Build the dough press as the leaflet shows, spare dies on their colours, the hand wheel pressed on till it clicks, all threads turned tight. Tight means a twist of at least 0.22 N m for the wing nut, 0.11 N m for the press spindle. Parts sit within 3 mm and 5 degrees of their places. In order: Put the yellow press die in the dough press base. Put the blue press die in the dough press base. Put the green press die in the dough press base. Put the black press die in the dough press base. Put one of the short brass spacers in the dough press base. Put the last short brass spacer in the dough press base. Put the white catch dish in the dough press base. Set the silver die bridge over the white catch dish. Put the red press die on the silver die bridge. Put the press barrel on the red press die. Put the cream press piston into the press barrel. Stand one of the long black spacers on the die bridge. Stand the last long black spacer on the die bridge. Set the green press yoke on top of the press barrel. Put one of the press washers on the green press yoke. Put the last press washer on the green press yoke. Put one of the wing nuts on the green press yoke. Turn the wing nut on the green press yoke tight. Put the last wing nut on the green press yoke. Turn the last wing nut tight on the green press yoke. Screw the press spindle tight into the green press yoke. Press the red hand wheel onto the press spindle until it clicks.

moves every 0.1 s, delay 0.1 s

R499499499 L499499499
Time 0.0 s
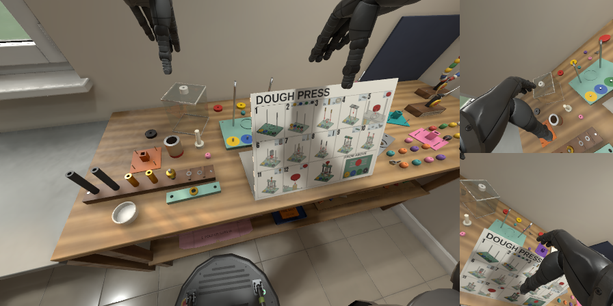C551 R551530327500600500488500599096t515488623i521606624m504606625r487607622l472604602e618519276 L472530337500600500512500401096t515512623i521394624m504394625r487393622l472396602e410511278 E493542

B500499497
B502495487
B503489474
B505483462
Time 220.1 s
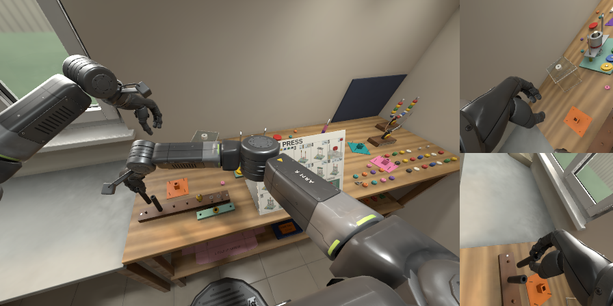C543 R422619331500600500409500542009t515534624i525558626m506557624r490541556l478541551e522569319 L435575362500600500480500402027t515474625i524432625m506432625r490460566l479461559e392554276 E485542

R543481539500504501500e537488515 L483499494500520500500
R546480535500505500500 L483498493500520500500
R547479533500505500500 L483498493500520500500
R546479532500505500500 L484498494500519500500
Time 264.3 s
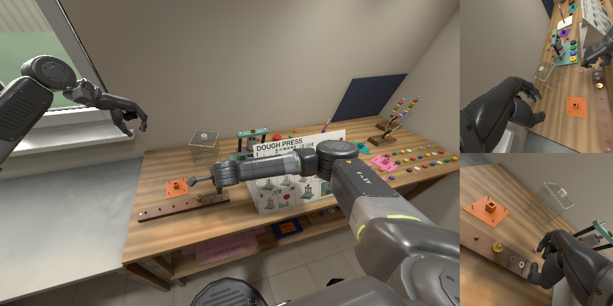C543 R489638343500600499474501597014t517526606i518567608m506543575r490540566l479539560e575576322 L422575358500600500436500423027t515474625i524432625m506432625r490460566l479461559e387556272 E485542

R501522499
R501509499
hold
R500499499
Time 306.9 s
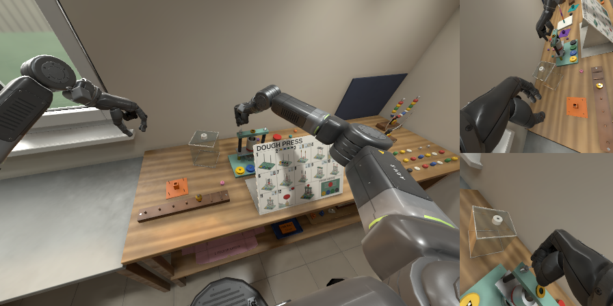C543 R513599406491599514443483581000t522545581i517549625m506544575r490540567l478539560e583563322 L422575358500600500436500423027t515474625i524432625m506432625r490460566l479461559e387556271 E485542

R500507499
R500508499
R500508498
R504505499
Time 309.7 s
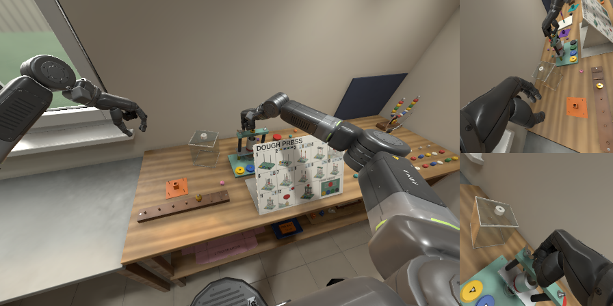C543 R521604403490598515444482581000t521544580i516553626m506544574r490540567l478539560e591565318 L422575358500600500436500423027t515474625i524432625m506432625r490460566l479461559e387556271 E485542

R485484500i501495499
R482492496
R480499491
R484507491
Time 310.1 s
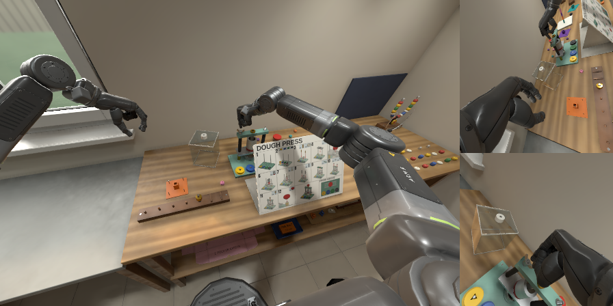C543 R515599402490598515443482580000t521544580i517547624m506544574r490540567l478539560e589563319 L422575358500600500436500423027t515474625i524432625m506432625r490460566l479461559e387556272 E485542

R491514496i500501500
R499514504
R504508510
R509502513i499501501
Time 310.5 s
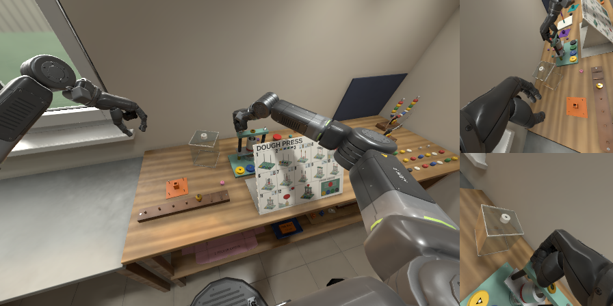C543 R512604402490598515443482580000t521544580i518545623m506544574r490540567l478539560e587565320 L422575358500600500436500423027t515474625i524432625m506432625r490460566l479461559e387556272 E485542

R513501512
R516500507
R520500501i500502501
R519500493i500502501
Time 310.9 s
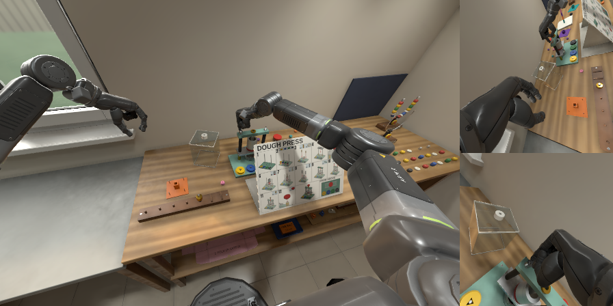C543 R516604406490598514443482580000t521544580i517548625m506544574r490540567l478539560e586565321 L422575358500600500436500423027t515474625i524432625m506432625r490460566l479461559e388556272 E485542

R515499486
R508495487i500498499
R501487494i500496499e502492500
R493483500
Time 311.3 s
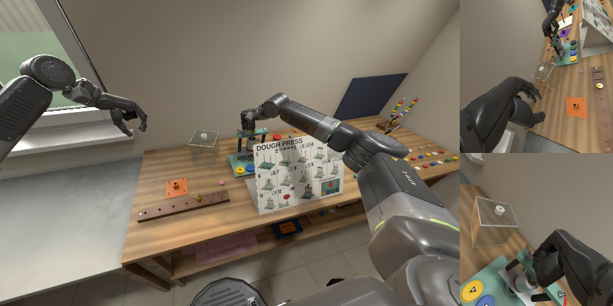C543 R521604403490598515444482581000t521544580i517550625m506544574r490540567l478539560e591566318 L422575358500600500436500423027t515474625i524432625m506432625r490460566l479461559e387556271 E485542

R486484500i500498499
R482493496i500499500
R480499492i500501500
R484507491
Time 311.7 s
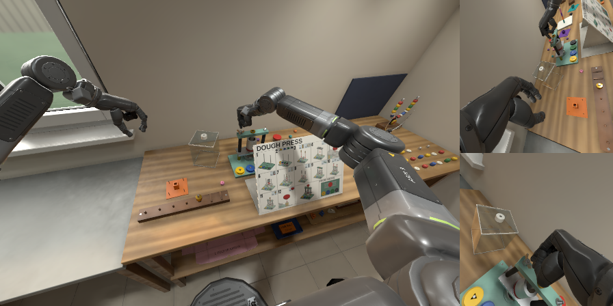C543 R515600403490598515443482580000t521544580i517547624m506544574r490540567l478539560e589563319 L421575358500600500436500423027t515474625i524432625m506432625r490460566l479461559e387556272 E485542

R492514496
R499514504i500499500
R503508510i500498500
R508501512
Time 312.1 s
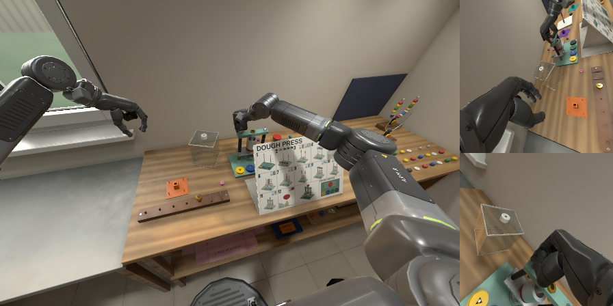C543 R512604402490598515443482580000t521544580i518546624m506544574r490540567l478539560e586565320 L422575358500600500436500423027t515474625i524432625m506432625r490460566l479461559e387556272 E485542

R513500511i500502501
R517500507i499503501
R521500501i499504501
R519500494
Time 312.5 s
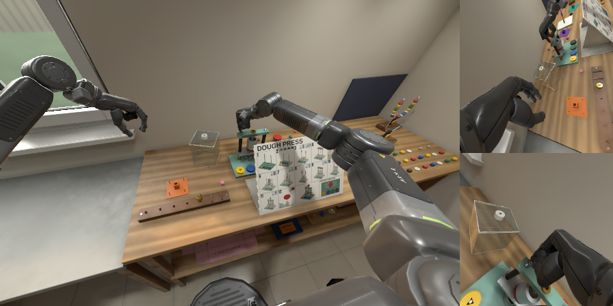C543 R516605406490598514443482580000t521544580i517548625m506544574r490540567l478539560e586566321 L422575358500600500436500423027t515474625i524432625m506432625r490460566l479461559e388556272 E485542

R515500487i500501500
R508495487
R501487494
R493482500e494491504
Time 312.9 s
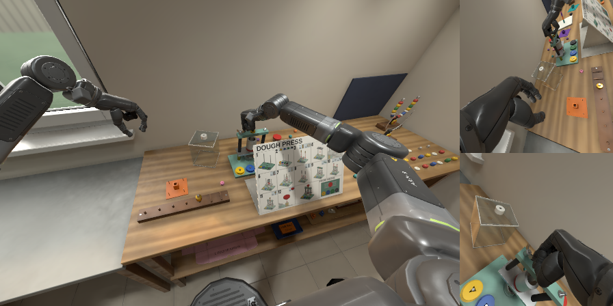C543 R521604403490598515444482581000t521544580i517548625m506544574r490540567l478539560e591566317 L421575358500600500436500423027t515474625i524432625m506432625r490460566l479461559e387556271 E485542

R485484500e489490507
R481492496i500501501
R480499492i500501500
R484506492
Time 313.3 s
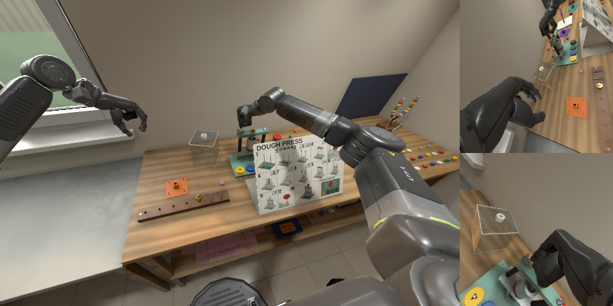C543 R515600402490598515443482580000t521544580i518547624m506544574r490540567l478539560e589562319 L422575358500600500436500423027t515474625i524432625m506432625r490460566l479461559e387556272 E485542

R492514496i500501500
R499515503i500498500
R504509510
R507501512i500499500
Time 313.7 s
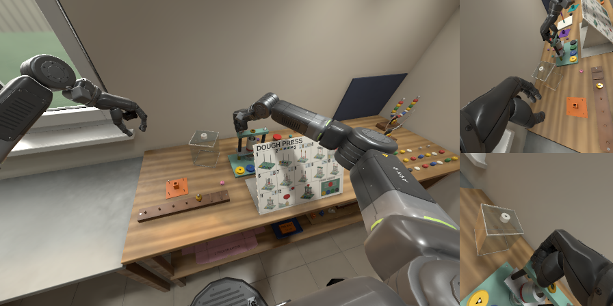C543 R512605402490598514443482580000t521544580i518546624m506544574r490540567l478539560e587565320 L422575358500600500436500423027t515474625i524432625m506432625r490460566l479461559e387556272 E485542

R513499512
R514499509i499504501
Ri499504501
Ri499503501
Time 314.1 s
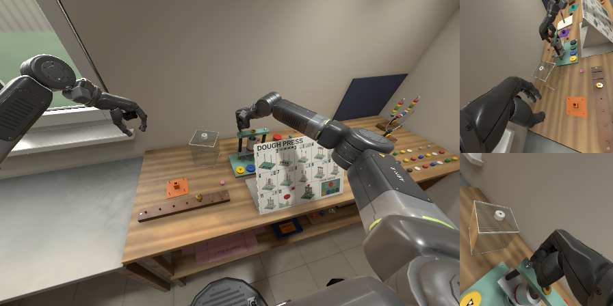C543 R515605406490598514443482580000t521544580i517546624m506544574r490540567l478539560e586565321 L422575358500600500436500423027t515474625i524432625m506432625r490460566l479461559e388556272 E485542

Ri499504501
R503499499
R503499498
R509499496i499503501
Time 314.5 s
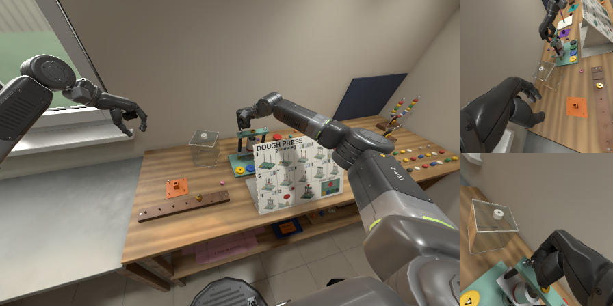C543 R516605407490598515443482580000t521544580i517548625m506544574r490540567l478539560e586565320 L422575358500600500436500423027t515474625i524432625m506432625r490460566l479461559e387556272 E485542

R514499494
R515499489
R511498486i500498500
R505492491i500498499
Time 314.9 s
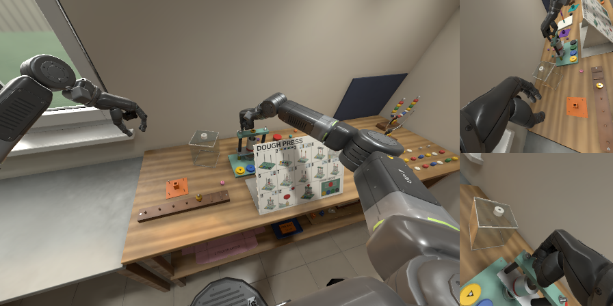C543 R520605404490598515443482580000t521544580i516554626m506544574r490540567l478539560e590565319 L422575358500600500436500423027t515474625i524432625m506432625r490460566l479461559e387556271 E485542

R498485498
R489483500i501495499
R484488498i501495499
R481495494i501495499e490496505
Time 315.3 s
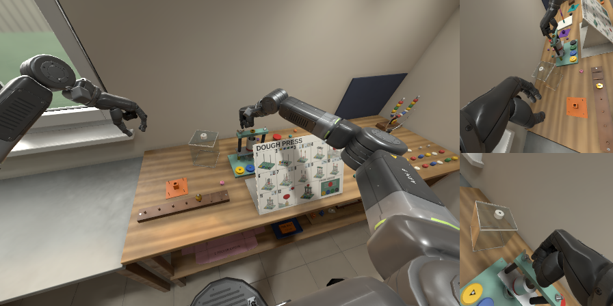C543 R518600403490598515443482580000t521544580i517551626m506544574r490540567l478539560e590564319 L421575358500600500436500423027t515474625i524432625m506432625r490460566l479461559e387556271 E485542

R481502491i500497499e492498504
R487511494
R495516500
R502512507
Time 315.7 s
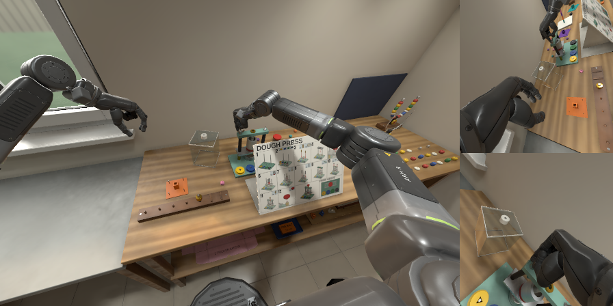C543 R512602401490598515443482580000t521544580i518545624m506544574r490540567l478539560e587563320 L422575358500600500436500423027t515474625i524432625m506432625r490460566l479461559e387556272 E485542

R506506512
R510501513
R515500510i499504501
R519499504
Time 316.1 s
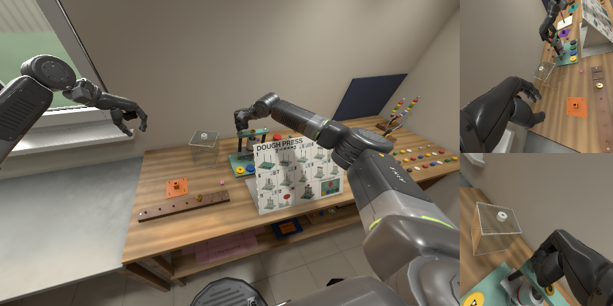C543 R514605405490598514443482580000t521544580i518546624m506544574r490540567l478539560e585565321 L422575358500600500436500423027t515474625i524432625m506432625r490460566l479461559e388556272 E485542

R521499497i499503501
R517499489i499505502
R512498486
R504492491i500498499
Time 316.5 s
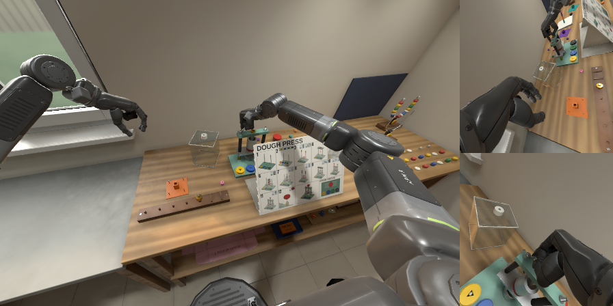C543 R520605404490598515443482580000t521544580i516556627m506544574r490540567l478539560e590565319 L422575358500600500436500423027t515474625i524432625m506432625r490460566l479461559e387556271 E485542

R498485498i501496499
R489483500i501494499
R483487498i501494498
R480495494
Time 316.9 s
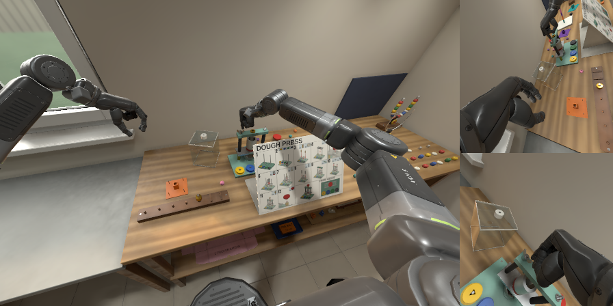C543 R518601403490598514443482580000t521544580i517550625m506544574r490540567l478539560e590564318 L421575358500600500436500423027t515474625i524432625m506432625r490460566l479461559e387556271 E485542

R481502491i500499500e492498504
R488511494
R495514500
R502512507
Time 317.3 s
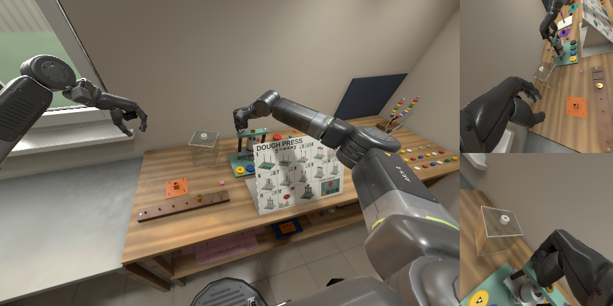C543 R512602401490598515443482580000t521544580i518546624m506544574r490540567l478539560e587563320 L422575358500600500436500423027t515474625i524432625m506432625r490460566l479461559e387556272 E485542

R506507512i499504501
R510501513
R515500510
R519499504i500502501
